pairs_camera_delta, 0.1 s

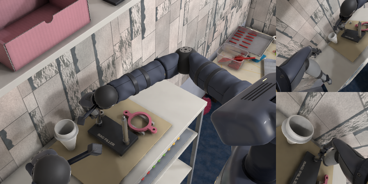R -162 87 1214, 13 58 81, -76 -47 45, 0, tips 15 44 121, 21 49 125, 8 52 124, -13 50 122, -28 49 109. L -205 221 846, 3 68 73, 54 60 -58, 96, tips 15 12 123, 21 -106 124, 4 -106 125, -13 -107 122, -28 -104 102. Camera 1032, -3 -68 -73

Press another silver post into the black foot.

R: position x=+4 y=+4 z=+6 rotation rx=-0.1 ry=+0.6 rz=-0.3 thumb thumb_x=+5 thumb_y=+31 thumb_z=-19 index index_x=-2 index_y=-21 index_z=-11 middle middle_x=-4 middle_y=-10 middle_z=-4 ring ring_x=+2 ring_y=-7 ring_z=-4 little little_x=+0 little_y=+1 little_z=+0 | L: position x=+0 y=-1 z=+0 rotation rx=-0.1 ry=+0.0 rz=+0.0
